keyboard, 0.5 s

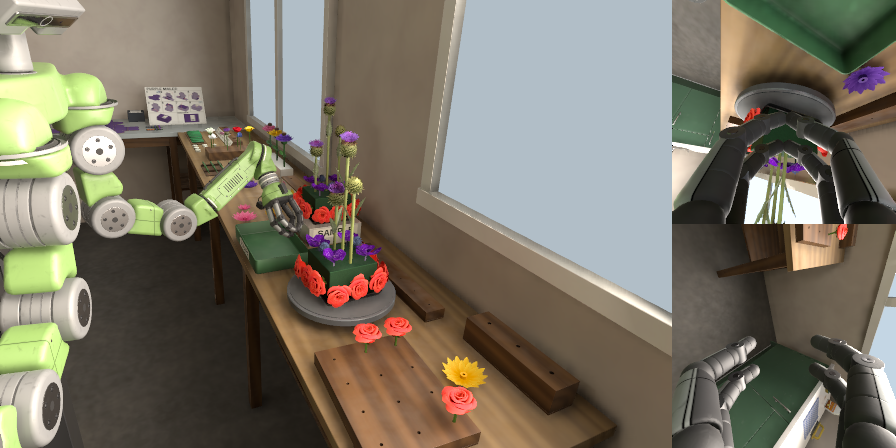R -155 455 204, 73 68 13, 65 -73 18, 61, tips 19 -38 147, 18 38 147, -18 38 147, -18 -38 147. L -105 528 1157, 47 74 -48, 63 9 77, 0, tips 19 8 146, 18 -5 146, -18 -7 146, -18 6 146. Base. Camera 1530, 2 40 92, 100 -4 0

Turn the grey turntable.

R> d63 f17 w132 i4 q17 l5 L> d82 f62 s19 i14 e7 j9
